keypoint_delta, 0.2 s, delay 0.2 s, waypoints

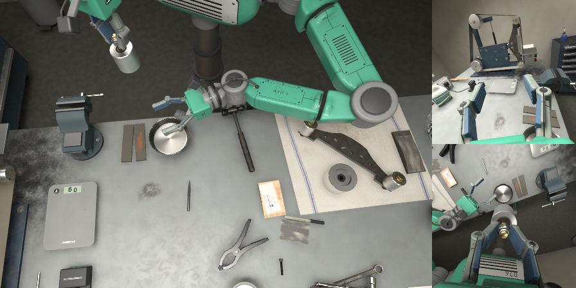R -205 472 400, 5 100 -3, -88 6 47, 19. L -148 693 322, -92 10 -39, -39 0 92, 66. Base. Camera 1010, 0 94 34, 100 0 0

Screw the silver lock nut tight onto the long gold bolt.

R500499500485500508517498490 L501501500499498499499498499 B501495486
